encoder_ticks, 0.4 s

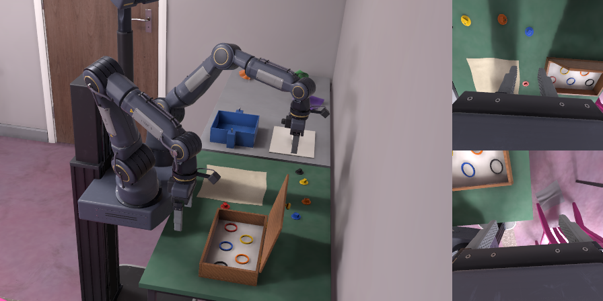R joints 24 -9 -4 114 -20 66 -22, 278 -402 1056, 0 0 -100, 0 -100 0, 110. L joints -23 46 -4 59 -16 83 23, 569 70 1077, 0 0 -100, 0 -100 0, 37. Torso joints 534. Base. Camera 558 -1640 1968, -12 87 -48, 98 17 7
2326,1945,1999,3348,1822,2801,1797,110,1786,2568,2003,2718,1867,2990,2311,37,534,0,0,2048

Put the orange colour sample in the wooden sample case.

2326,1944,1999,3348,1822,2801,1797,110,1865,2628,1993,2750,1861,2873,2259,37,534,0,0,2048
